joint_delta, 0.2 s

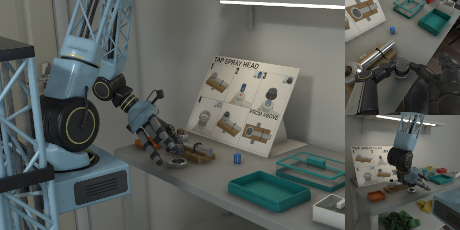R joints -17 27 33 143 -76 65 -108, 455 121 67, 46 -58 -67, -74 -67 7, 32, tips 0 -29 176, 30 97 176, 0 26 178, -30 107 171. Torso joints 468. Camera -428 -1311 628, 51 82 -27, 84 -54 -5

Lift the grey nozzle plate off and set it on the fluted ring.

R488537486498482506539485t500507498i500498500m500489496r500495503
